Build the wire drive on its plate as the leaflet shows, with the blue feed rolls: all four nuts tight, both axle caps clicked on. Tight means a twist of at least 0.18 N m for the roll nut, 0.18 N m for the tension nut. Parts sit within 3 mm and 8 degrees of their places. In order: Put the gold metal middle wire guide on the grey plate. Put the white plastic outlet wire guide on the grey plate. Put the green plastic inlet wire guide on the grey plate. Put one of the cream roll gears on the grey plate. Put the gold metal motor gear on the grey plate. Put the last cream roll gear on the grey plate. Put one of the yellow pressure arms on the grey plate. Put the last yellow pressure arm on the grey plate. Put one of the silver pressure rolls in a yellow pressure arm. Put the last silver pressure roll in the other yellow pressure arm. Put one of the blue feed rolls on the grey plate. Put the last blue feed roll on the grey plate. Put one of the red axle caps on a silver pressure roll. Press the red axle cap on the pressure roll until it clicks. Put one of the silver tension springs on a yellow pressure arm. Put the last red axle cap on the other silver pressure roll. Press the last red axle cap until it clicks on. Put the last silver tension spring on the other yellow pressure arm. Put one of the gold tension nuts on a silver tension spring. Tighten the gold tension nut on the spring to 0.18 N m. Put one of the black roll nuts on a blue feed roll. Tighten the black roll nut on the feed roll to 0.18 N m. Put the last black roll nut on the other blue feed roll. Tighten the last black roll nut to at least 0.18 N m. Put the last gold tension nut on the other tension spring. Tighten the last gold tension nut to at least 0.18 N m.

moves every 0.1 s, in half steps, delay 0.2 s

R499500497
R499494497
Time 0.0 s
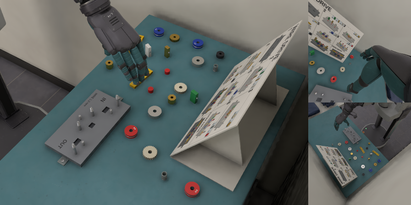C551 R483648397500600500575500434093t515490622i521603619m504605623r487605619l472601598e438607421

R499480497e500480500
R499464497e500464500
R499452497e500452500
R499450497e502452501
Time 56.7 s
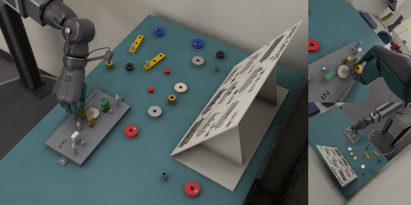C551 R446710409500600500471500404010t515525622i515568623m507533570r492528564l483531557e431656452

R501500498
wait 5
R501502498
Rt500519494l501500500
hold
hold
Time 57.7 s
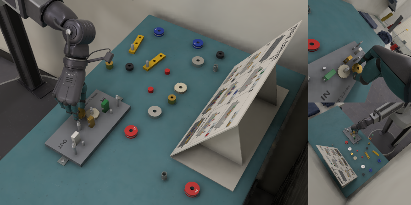C551 R446710409500600500471500404010t515525622i515568623m507533570r492528564l483531557e431656452

hold
R501502498
R502506497
R501508498
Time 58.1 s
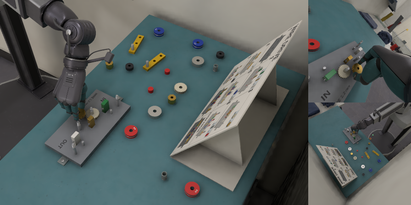C551 R446710409500600500471500404010t514525622i515568623m507533570r492528564l483531556e431656452

R499508497
R499508497
R501510498
R500510500
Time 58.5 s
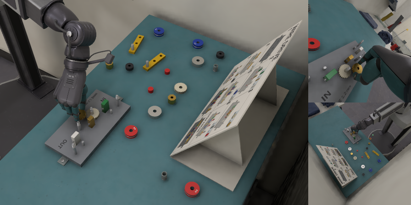C551 R446712409500600500471500404010t514525622i515568623m507533570r492528564l483531556e431658452

R500510500
R501510498
R501510498
R500510500
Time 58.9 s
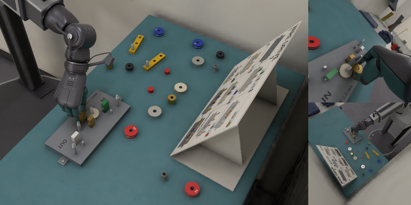C551 R446714409500600500471500404010t514525622i515568623m507533570r492528564l483531556e431659452

R500508500
hold
R501500498
hold
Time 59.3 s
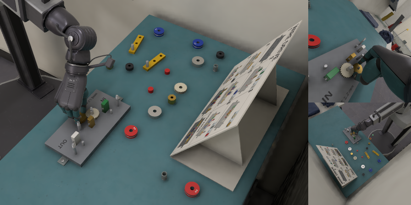C551 R446715409500600500471500404010t514526622i515568623m507533570r492528564l483531556e431660452

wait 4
Rt501510498i501490499r500500499
R500498500t500499500i500499500r500500501
Ri500501500r499500500
Rr500500499
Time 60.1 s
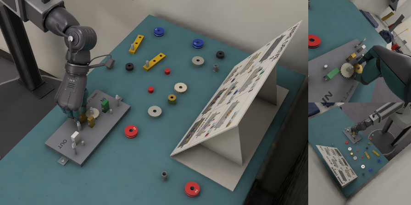C551 R446715409500600500471500404011t514525622i515569623m507533570r493528564l483531556e431660452

Rt500499500i500501500r500500499
R499496497
R499488497t500495500i500504500m500500501r500500501l500500501
R501476498t500499500i500502500m500500503r500500503l500500502
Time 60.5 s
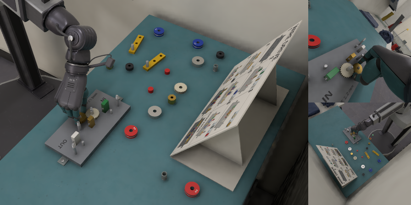C551 R446715409500600500471500404013t514523622i515571623m507533570r493528565l483531556e431660452

R506452501500498500500t500497500i500504500m500502505r499501505l499500505
R516432504500492500500t501495500i500505500m500501509r499501505l500499507
R538438514500480500500t501492500i500507500m500502507r499503507l499501507
R563460526500466500500t501495500m499502509l500501504
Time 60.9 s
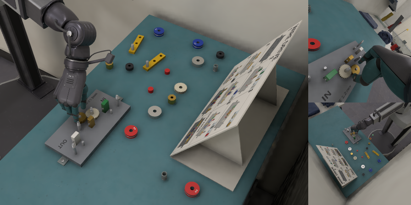C551 R447707409500600500472500404018t514521622i515574623m507534574r492528568l483531559e432652452

R590482539500452500500m499502507r500502505l500501503
R611494548500442500500r500501503l500501502
R620500551500436500500r500500503l500501506
R620500551501434498500m500501502
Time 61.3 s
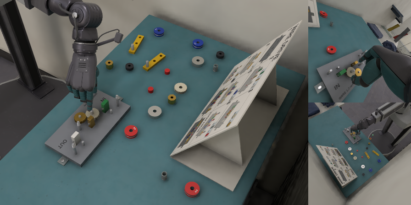C551 R465700418499600500505500400028t515515622i515580623m506536585r492531576l482531566e439648458

R620500551501434498500
R622500552501434498500
R624502553502434497500
R622502552502436497500
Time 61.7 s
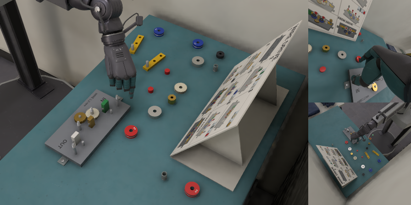C551 R487700427499600499545500411028t515515622i515580623m506537586r492531578l482532570e452648462

R611510548502440497500
R597520540501448498500
R574540532501460498500
R552554522502472497500
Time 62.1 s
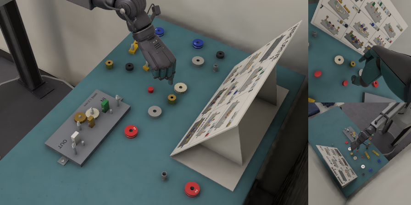C551 R511701438499600499579501439028t515515622i515580623m506537587r492531578l482532570e467650463

R528544511502484497500
R512526502501492498500
R503510499
R499506497
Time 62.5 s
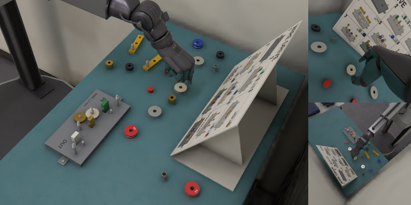C551 R521710443500600499589500454028t515515622i515580623m506537587r492531578l482532570e472657462

hold
hold
hold
R500510500
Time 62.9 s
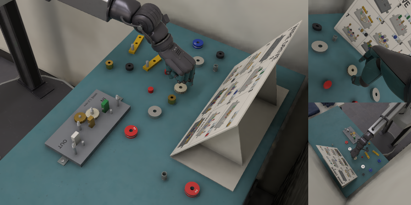C551 R521711442500600499589500454028t515515622i515580623m506537587r492531578l482532570e472657462

R500522500
R498534499
R498538499t500501500i500503500
R498530499t500504500i500499500
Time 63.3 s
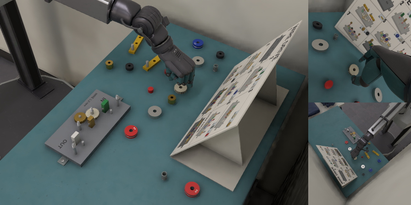C551 R521715443500600499589500454028t515515622i515580623m506537587r492531578l482532570e472661462

R501516498t500508500i500496500
R499506497t500510500i500492500
Rt500508500i500492500
Ri500493500
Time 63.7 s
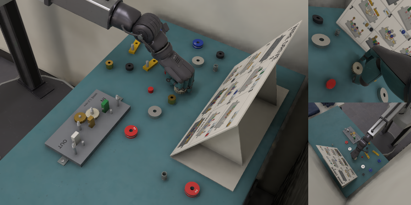C551 R521719443500600499589500454019t515522622i515576623m506537587r492531578l482532570e472665462

Rt500497500
Rt501504498i501489499m500499499r500500498l500500499
Rt501512496i502483497m500498496r500499496l501499497
Rt502519494i502481496l502499496
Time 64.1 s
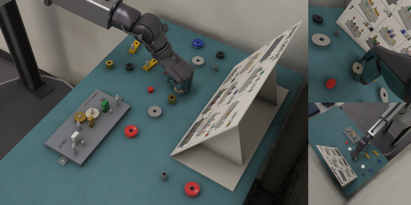C551 R521719443500600500589500454017t515521622i515571623m506536586r492531578l482532569e472665462

Rm500498496r500499496l502499496
R499498497t502521494i502482496m501498496r500499496l502500496
R496490495m501498496r500499496l501499496
R487476490t501519495m500499496r500499496l501499496
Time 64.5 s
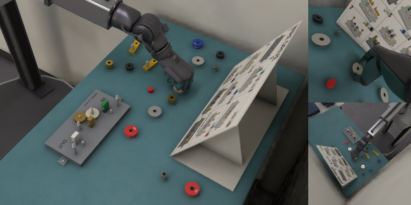C551 R521719443500600499589500454014t515523622i515570623m507534581r492530573l484531564e472665462

R464446478502496501500m500499496r500499496l500499496
R440422464500494500500t502519495m500499496r500499496
R412418448500492500500m500499496r500499496l500500498
R396430437500490500500m500499496r500499496l501501498
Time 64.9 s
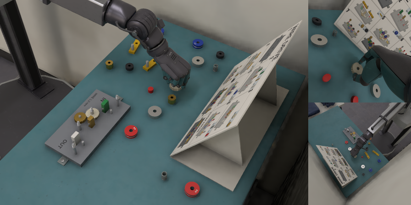C551 R514709439500600500590500456014t514523622i515570623m507533577r492529569l483530560e465656458

R386456429502488501500m500499496r500500496
R380482428502488501500
R376498426502488501500m500500497r500500497l500501499
R376502426500486500500
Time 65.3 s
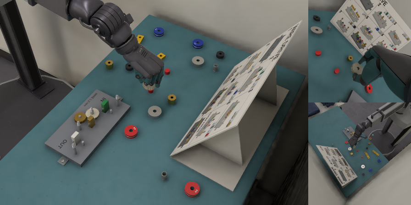C551 R491699425500600500593500464013t515523622i515570623m507532573r492528566l484531557e443647446

R376502426499486502500
R382500429499488502500
R392500435501490503500m500501499r500501498
R404504442501490503500
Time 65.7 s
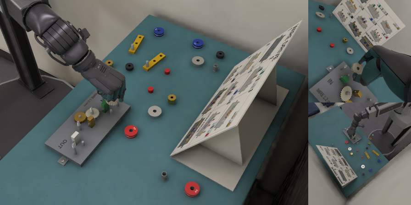C551 R462699409501600500597499474013t515523622i515570623m507532571r492528565l483531556e421647433

R425514453501492503500
R448524466
R472526480499498502500
R487522490
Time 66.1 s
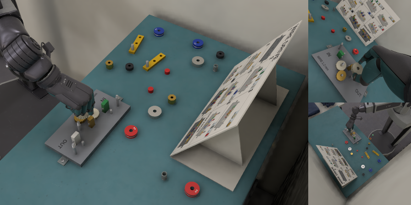C551 R448702401500600500598500478014t515523622i515570623m507533570r492529564l483531556e407649424

R495514497
hold
R501502498
hold
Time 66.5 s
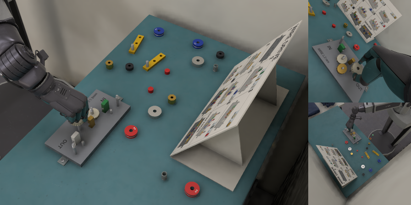C551 R447704400500600500598500479014t515523622i515570623m507533570r492529564l483531556e406652423

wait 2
R503502499
hold
R501506498
R501510498
R500512500
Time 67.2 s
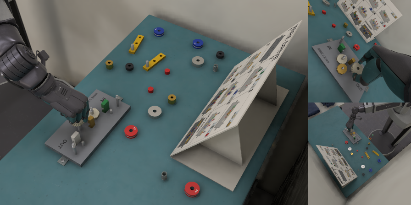C551 R447705400500600499598500479014t515523622i515570623m507533570r492529564l483531556e406652423

R500512500
R500510500
R501510498
R501512498
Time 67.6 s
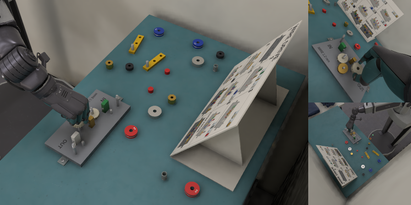C551 R447707400500600499598500479014t515523622i515570623m507533570r492529564l483531556e406654424

R501512498
R501510498
R501510498
R500512500
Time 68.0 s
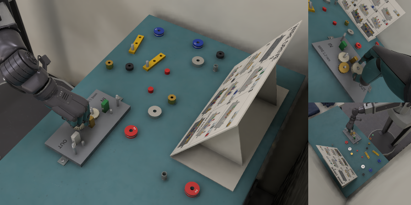C551 R447710400500600500598500479014t515523622i515570623m507533570r492529564l483531556e406656423

R500512500
R501512498
R501510498
R500510500
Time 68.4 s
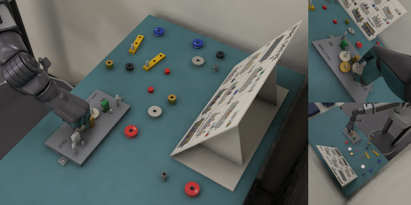C551 R447712400500600499598500479014t515523622i515570623m507533570r492529564l483531556e406658423

R498510499
R501512498
R501512498
R500510500
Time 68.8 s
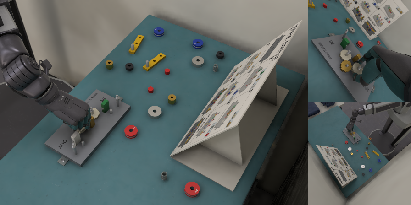C551 R447714400500600500598500479014t515523622i515570623m507533570r492529564l483531556e406660423

hold
R501500498
Rt503518495
hold
hold
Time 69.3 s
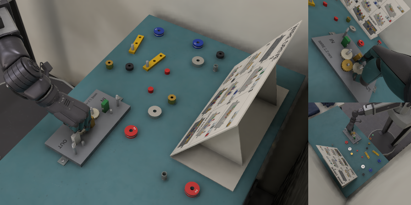C551 R447715400500600500598500479014t515523622i515570623m507533570r492529564l483531556e406661423

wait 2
Rt502517495i502483497
R500498500503500499500t501508498i501492499
Rt500499500i500501500r500500501
Rr500500501
